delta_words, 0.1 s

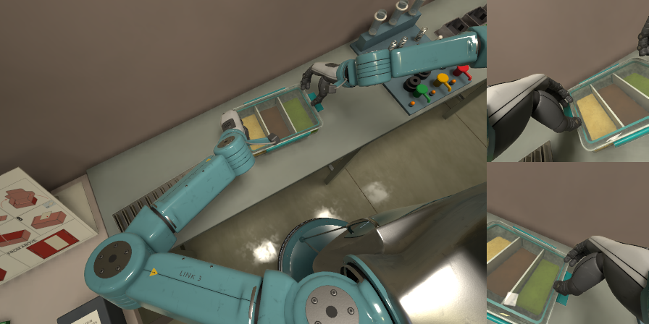R 159 697 450, -26 95 -17, -32 8 94, 46, tips 15 19 124, 21 79 126, 4 80 125. L -38 697 336, 22 95 20, 46 8 -88, 35, tips 15 -22 124, 21 -72 125, 4 -72 125. Base. Camera 786, -5 94 33, 100 5 0

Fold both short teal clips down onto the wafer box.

R right 28 down 8 away 1 tipaway 1 cw 1 tipleft 5 close 6t500501500i500496500m500495500 L left 29 down 7 away 2 tipnear 3 tipright 7 open 1t500500500i500500500m500500500
